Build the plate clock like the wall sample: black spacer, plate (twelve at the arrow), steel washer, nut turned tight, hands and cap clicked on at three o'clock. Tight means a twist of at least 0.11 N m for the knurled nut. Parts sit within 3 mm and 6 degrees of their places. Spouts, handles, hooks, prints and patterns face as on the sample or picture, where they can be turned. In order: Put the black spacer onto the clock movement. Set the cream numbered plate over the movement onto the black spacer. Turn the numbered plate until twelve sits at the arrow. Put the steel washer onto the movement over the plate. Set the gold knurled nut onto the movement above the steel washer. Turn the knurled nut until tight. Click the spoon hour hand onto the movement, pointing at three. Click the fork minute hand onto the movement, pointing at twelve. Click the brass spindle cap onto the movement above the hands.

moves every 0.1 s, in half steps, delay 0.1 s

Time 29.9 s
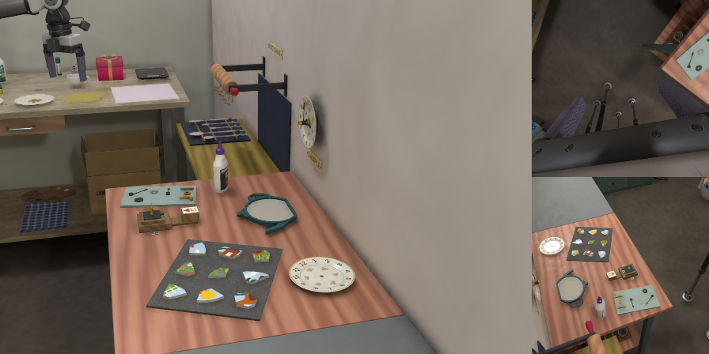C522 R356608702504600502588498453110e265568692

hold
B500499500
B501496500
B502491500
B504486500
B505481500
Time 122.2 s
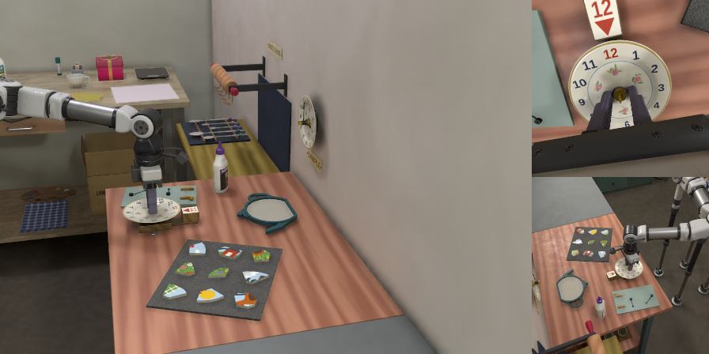C522 R430671609500600500536500407026e340599618

R500500500500472502500
hold
hold
R500500500500500500488
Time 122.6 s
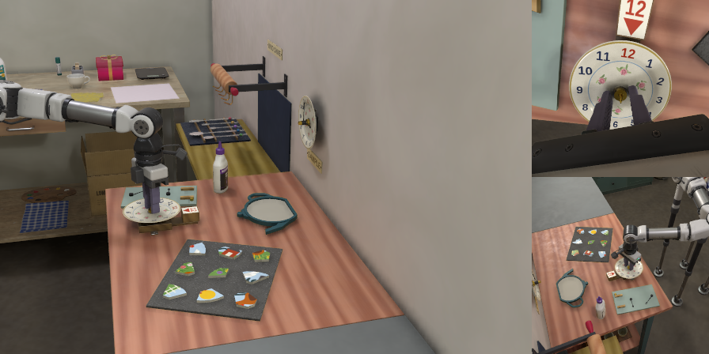C522 R430671609500600500559500420026e340600618

hold
hold
hold
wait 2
R500502500500514500500
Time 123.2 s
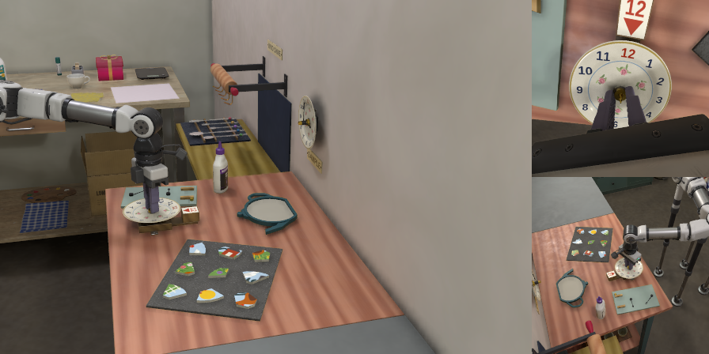C522 R430671609500600500559500420017e340600618

R500502500500538498500
R500502500500566498500
R500502500500588498500
R500502500500600500500e502488502
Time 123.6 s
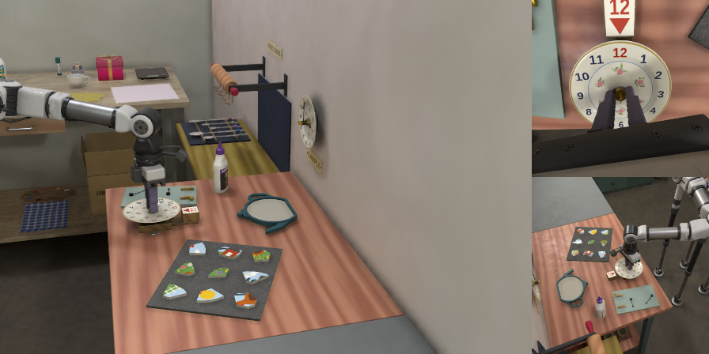C522 R430671609500600500538500408017e340598618

R500502500500604498500
R500502500500596498500
R500502502500582498500
R500502502502558500500
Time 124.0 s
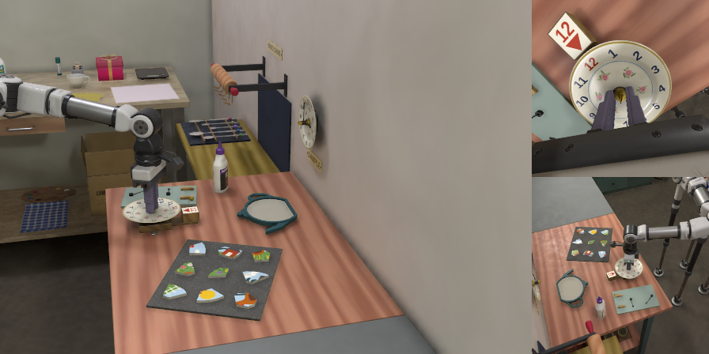C522 R430671608500600499471500404017e340596619

R500502504502528500500
hold
hold
R502502504500526500500
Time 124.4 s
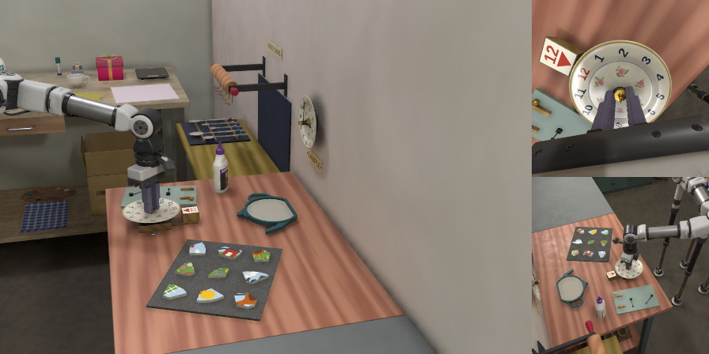C522 R430671608500600500448500415017e341594619

R502502504500554498500
R502502504502580498500
R500502504502596498500
R502502504502606498500e504494500
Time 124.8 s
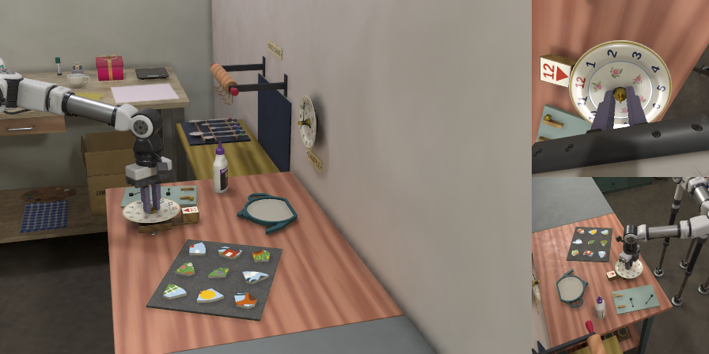C522 R430671608500600500419500441019e341592619

R502502502500604498500
R504502502500590498500
R502502500500572498500
R502500500500544498500
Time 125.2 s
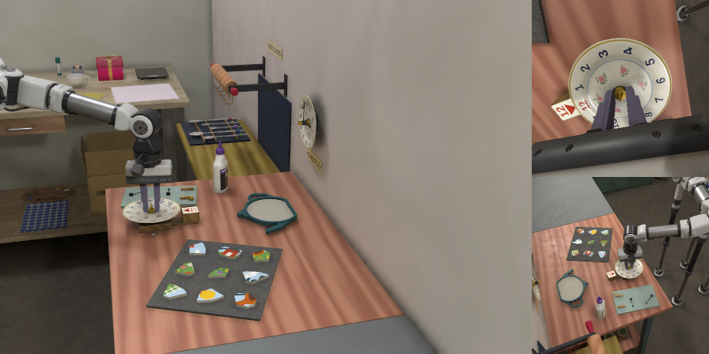C522 R429671609500600500400500497018e341591619

R502500500
hold
hold
R502500500500516500500
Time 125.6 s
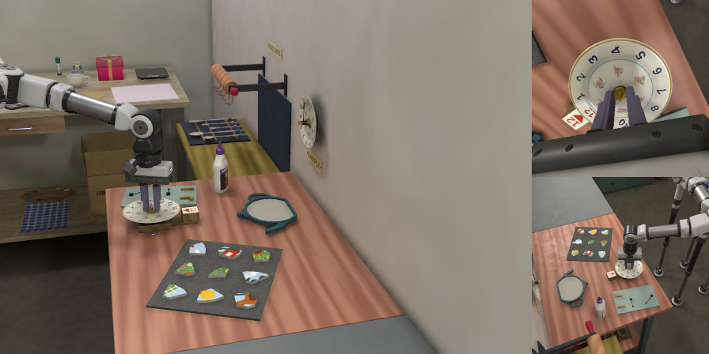C522 R430671609500600500401500516018e342590619

R502500500500530500500
R502500500500538498500
R502500500500536498500
R502500500500524498500
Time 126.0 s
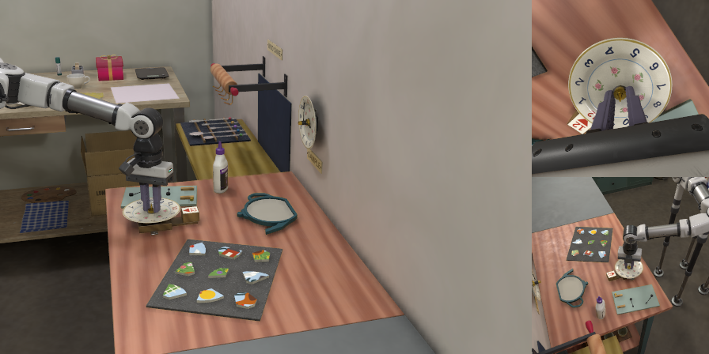C522 R430671609500600500406500535018e342590619

hold
hold
R502500500500502500510
hold
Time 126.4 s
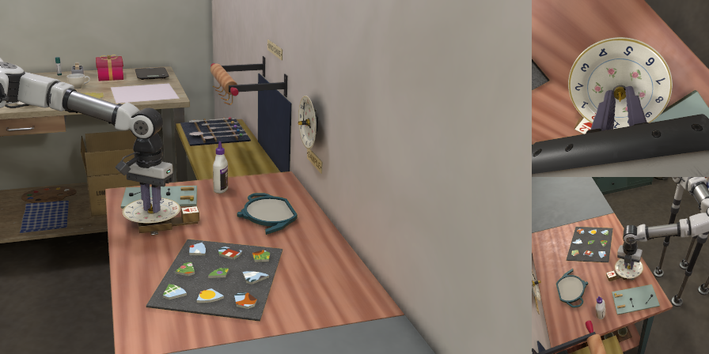C522 R430671609500600500409500541018e342589619

hold
hold
R500500500500494498500
R498500500500472500500
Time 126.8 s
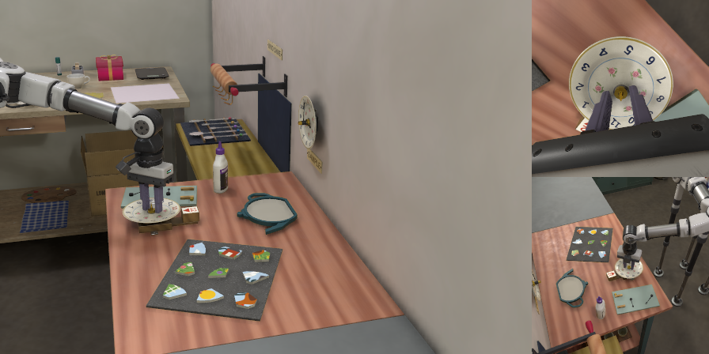C522 R430671609500600500409500542028e342589619

R498500500500446500500
R500500500500418502500e496512500
R500500500500400502500
R500498500500392502500
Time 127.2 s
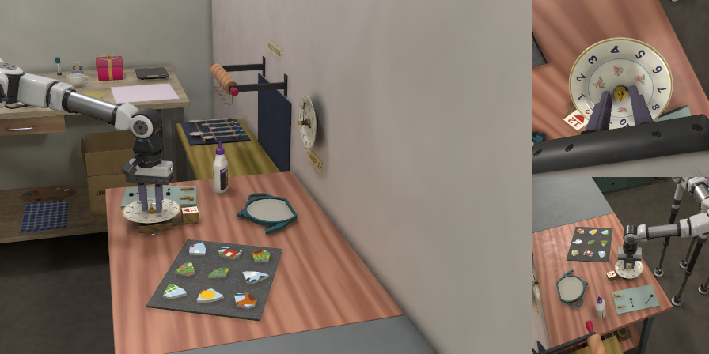C522 R430671609500600500400500501028e342591619

R500498500500390502500
R500498500500390502500e498518498
R500500500500390502500
R500500500500390502500
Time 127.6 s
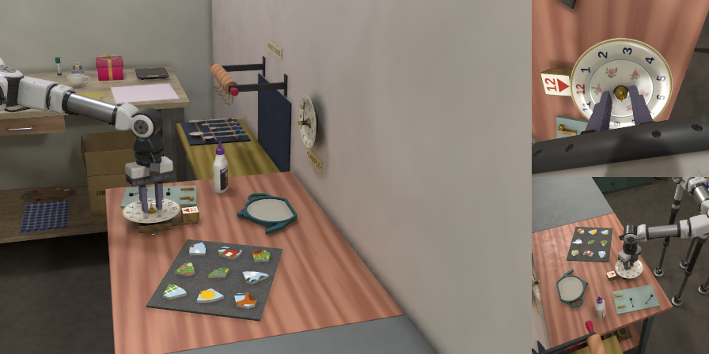C522 R430670609500600500421500438028e341593619

R500500500502390500500
R500498500502390500500
R500498500500388502500e498522498
R500498500498388502500
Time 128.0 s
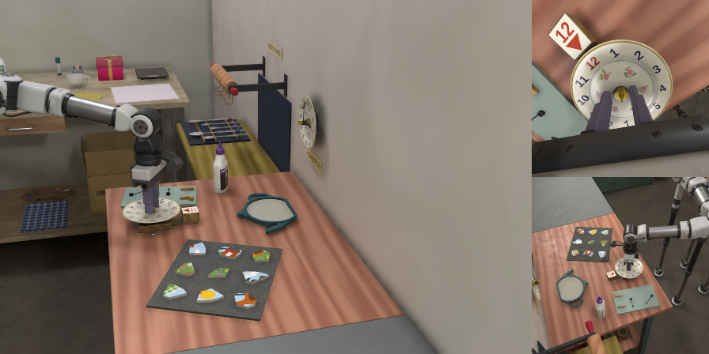C522 R430670609500600500496500400028e340596619

R500500500500390502500
R500498502500390502500
R500500500500392502500
R500500500500406500500e496522496
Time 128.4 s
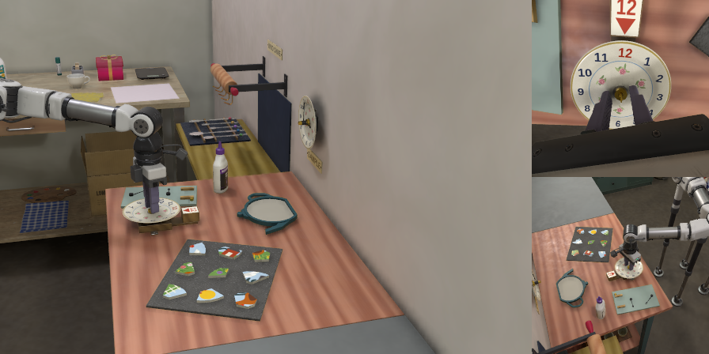C522 R430670609500600500567500426028e340600618

R500500500500426500500
R500498500500456500500
R500500500
hold
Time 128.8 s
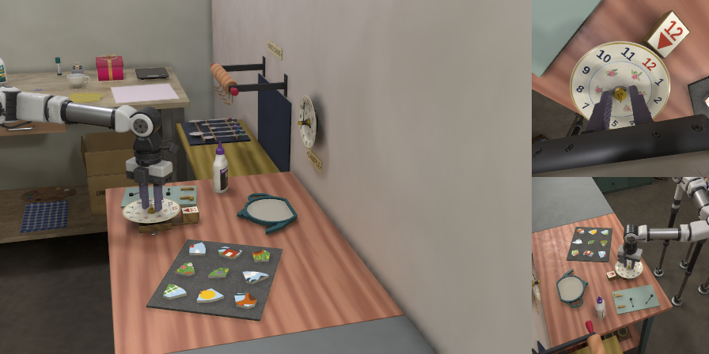C522 R430670609500600500592500462028e339602618

hold
R500500500500500500500
R500492500
R500480502502498502500
R501472512506490503496
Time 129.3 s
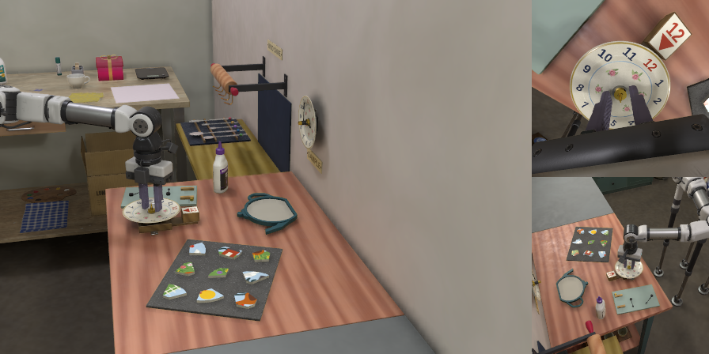C522 R430669609500600500592500462028e339601618

R503472532512480505500
R503478551515470507500
R504486559517468508500
R504494559518468506500
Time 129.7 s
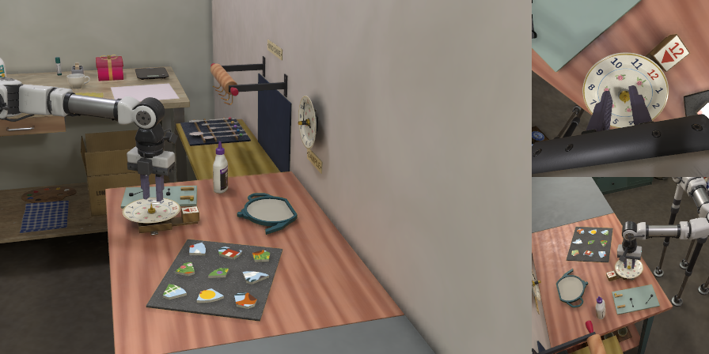C522 R430664615497600506596505474024e341598619

R506498561520468504500
R506500561520468504500
R506502561520468504500
R504504561520468502500
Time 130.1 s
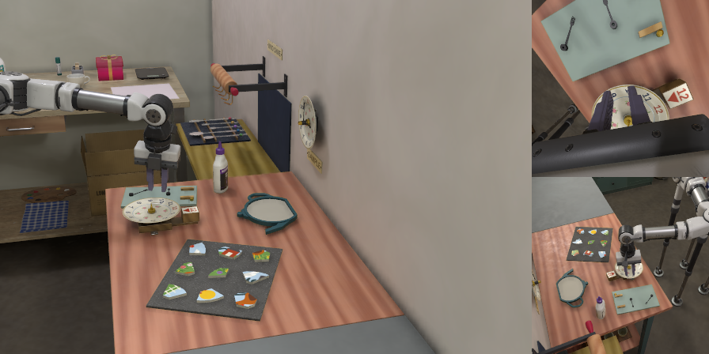C522 R432663628490598519599510500024e348594619

R504506561522470500500
R504508559522470500500
R504510559522470500500
R505514557522470498500
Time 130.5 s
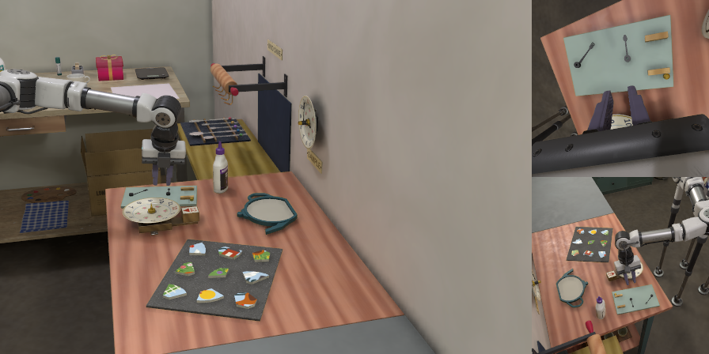C522 R432664639485594529597509520024e351594619

R505518557522470498500
R506522547520474498500
R503524532516480498500
R500518516512486497500
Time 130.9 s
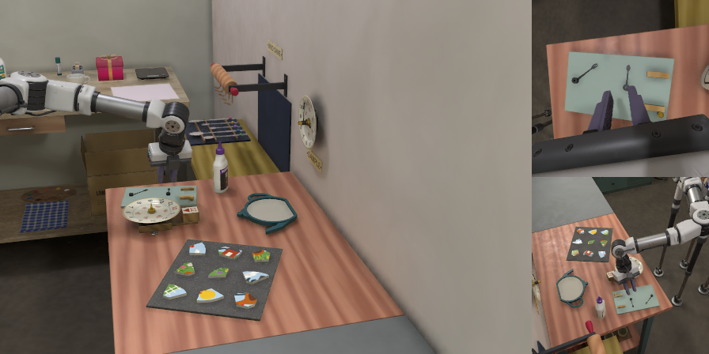C522 R433668650479590539591503541024e357595619

R499508506
hold
hold
R500510502
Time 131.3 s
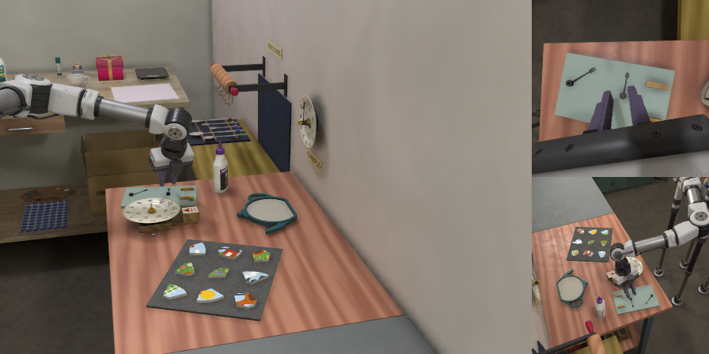C522 R433670652478588543589500547024e358597618

R499520506
R499528506
R500530502
R500524500
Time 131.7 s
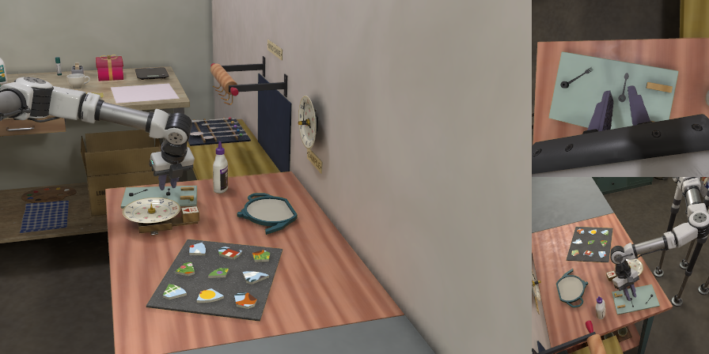C522 R433675653478588543589500546024e359599618

R500518500
R500510502
hold
hold
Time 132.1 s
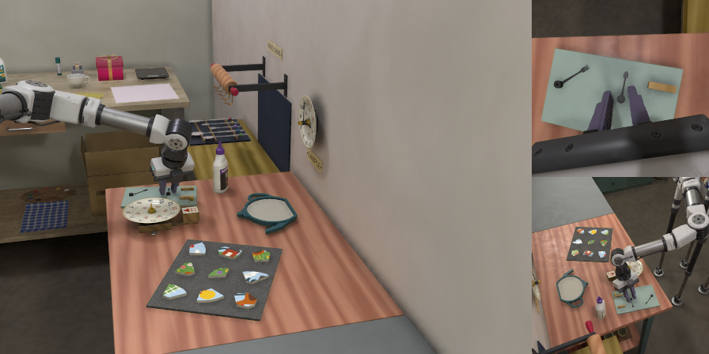C522 R433677653478588543589500546024e359600618

hold
R500500498500500500483
hold
hold
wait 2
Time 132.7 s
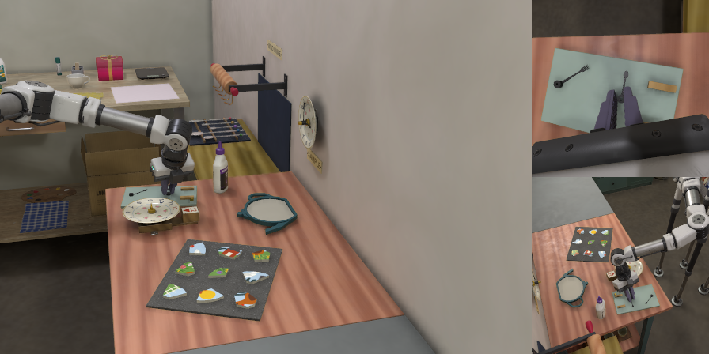C522 R433677653478588543589500546011e359600618

hold
R498500500500500500496
hold
hold
hold
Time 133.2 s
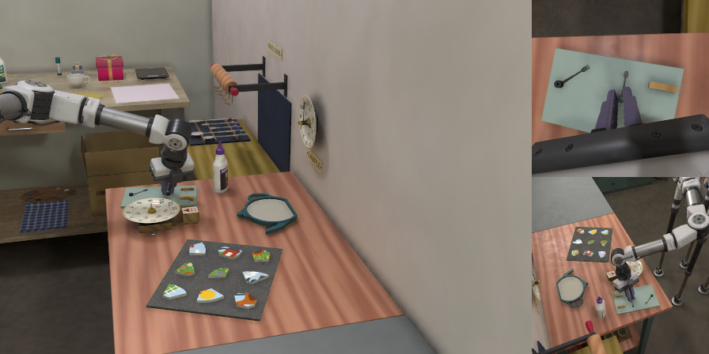C522 R433677653478588543589500546010e359600618

R502488500496506502500
R502476498494512503500
R500472498489522505500
R501478494483530506500
R501482494481534506500
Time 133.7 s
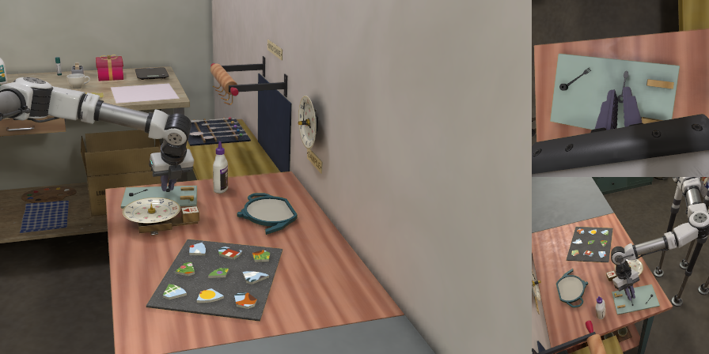C522 R433674653479589541592504539010e358598618

R501484492481536506500
R499484490481536506500
R499484488483536506500
R497484488484536504500e482494502
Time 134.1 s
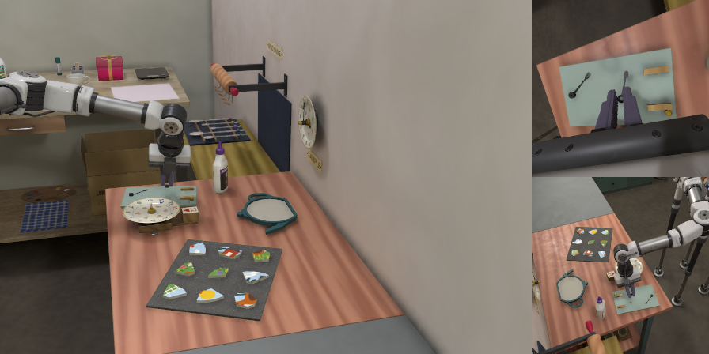C522 R433670651484593534598512514010e355595619

R497486486484538504500e484496502
R497486486484538502500e482494502
R500488484484538502500e482496500
R497488486484536502500e484492500
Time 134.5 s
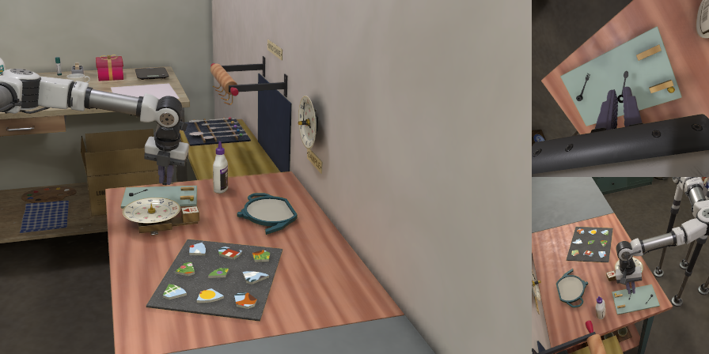C522 R433668648488596526598516487010e351593619

R498490482486538501500e484494500
R498490482486538501500
R498488482486538499500
R496492482486538499500
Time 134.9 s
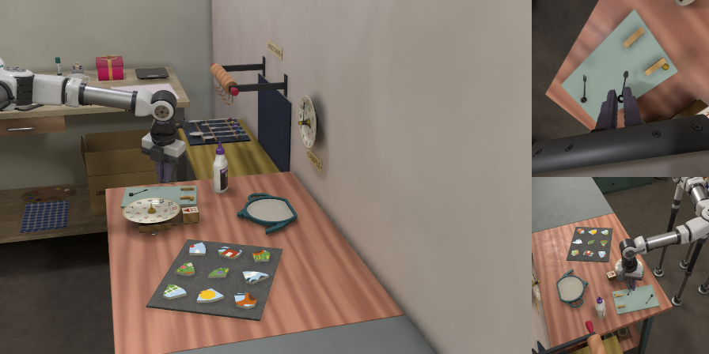C522 R432665644493598518589514457010e347592619

R498492482488538499500
R498492482488538497500
R498492482488538497500
R496492480488538497500
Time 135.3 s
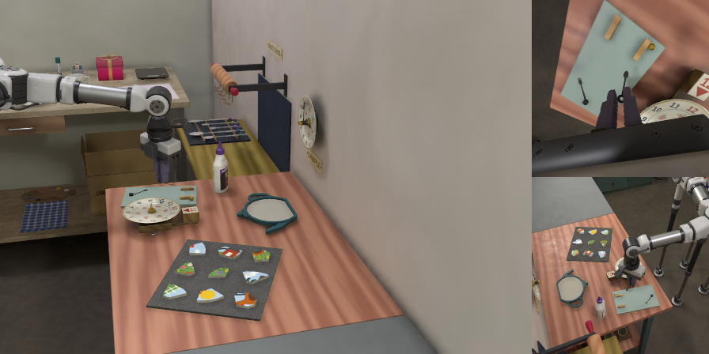C522 R432663641497599511577509436010e344592619

R496492480488540495500
R496494480488540495500
R496494480491538493500
R496494480491538493500
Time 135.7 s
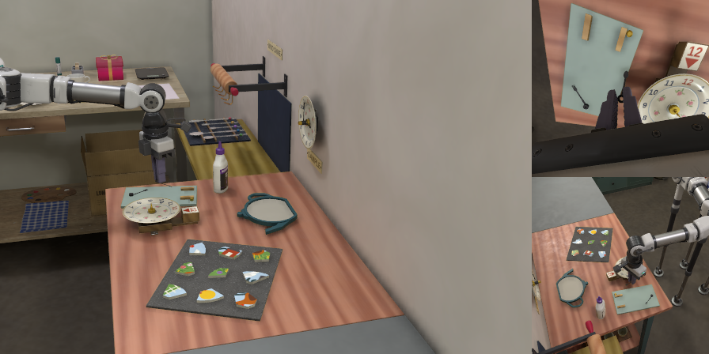C522 R431662637503600502553500415010e340593619

R496494482491538491500
R498496480491538491500
R496496480491538491500
R496496480493540491500
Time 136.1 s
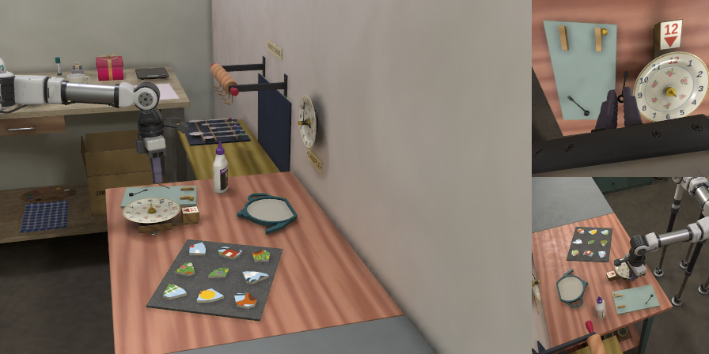C522 R430661633508600494529492405010e336594618

R496496480493540489500
R496496478493538487500
R496496480493538487500
R496498480495538487500
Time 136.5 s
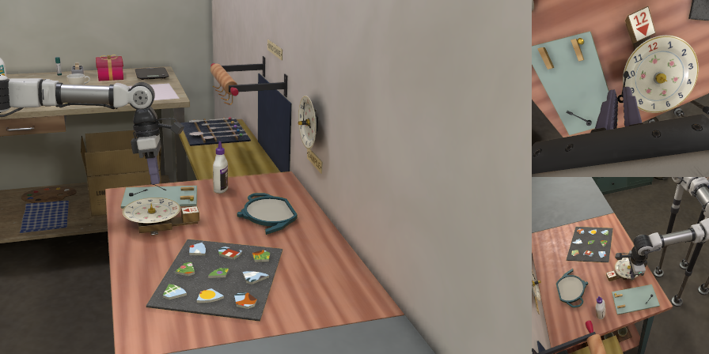C522 R429660628513598487501486401010e332597618

R496498480495538487500
R496498480495536485500
R496496480495536485500
R496498480496536484500
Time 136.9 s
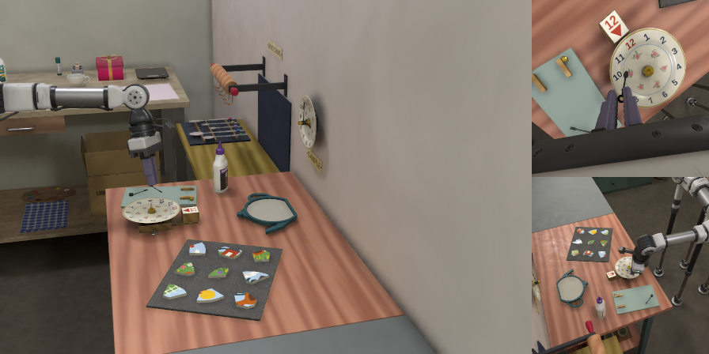C522 R429660624517596479473484405010e329600616

R496498480496538484500
R496500478496538484500
R496498480498536482500
R496498480498536482500
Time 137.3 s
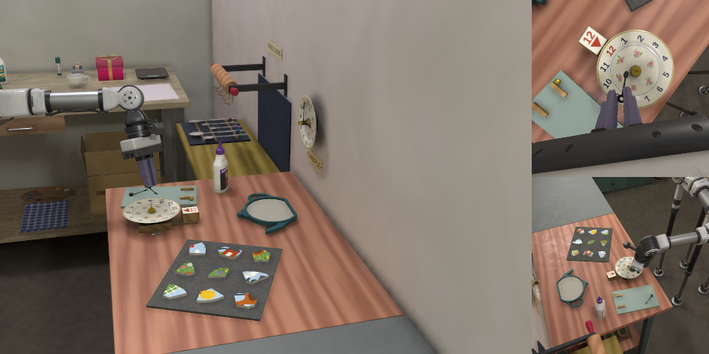C522 R428660620521593471448486416010e326604615

R496500480498536480500
R496500480498536480500
R496502482498532480500
R498500484500528484500
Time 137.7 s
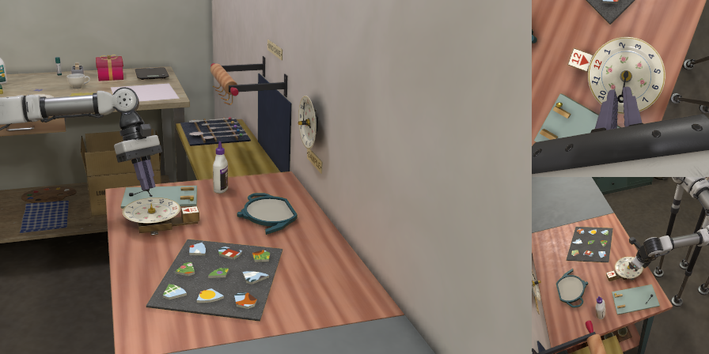C522 R427659616525590465429493430010e324608613

R497502488501522486500
R499500492501512492500
hold
hold
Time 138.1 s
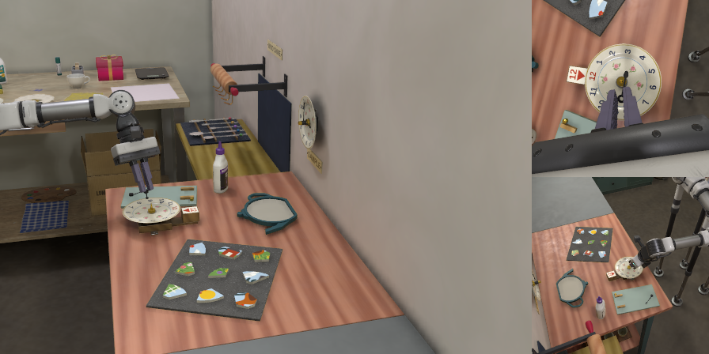C522 R426660613528588461419500442010e322611612

hold
R507502491
R512502479
R519508470
R519512470500498500500
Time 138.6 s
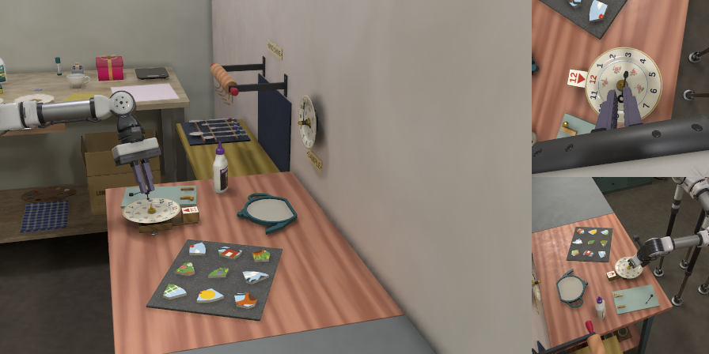C522 R428660611528588461419500442010e323611612

R514516479
R505514490
R500514498
R500514500
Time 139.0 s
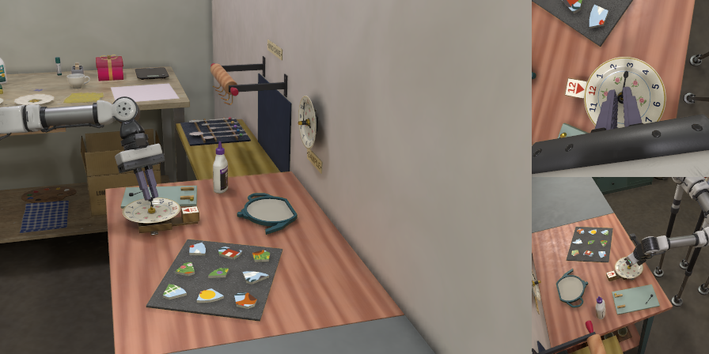C522 R430663607528588461419500441010e324613612

R500514500e502514496
R500512500
R500512500
R500512500
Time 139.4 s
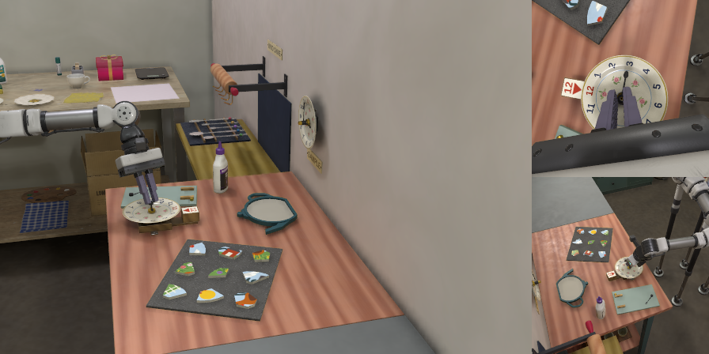C522 R430665607529588461419500441010e324615611

R500512500
R500510500
hold
hold
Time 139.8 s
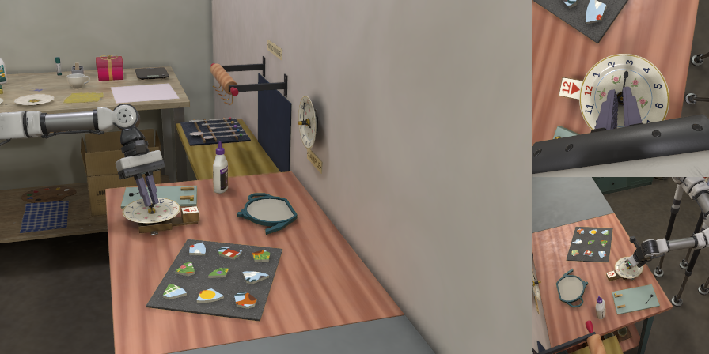C522 R430667607529587461419500441010e324616611

R502514498
R502518496
R504524496
R505530494
R505536494
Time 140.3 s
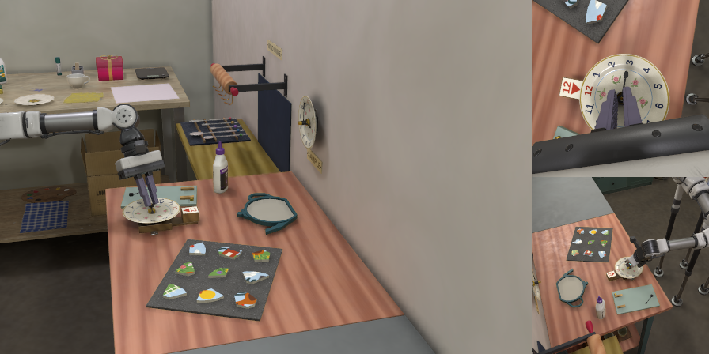C522 R430667607529587461419501441010e324616611

R505538492
R507538493
hold
R505528494
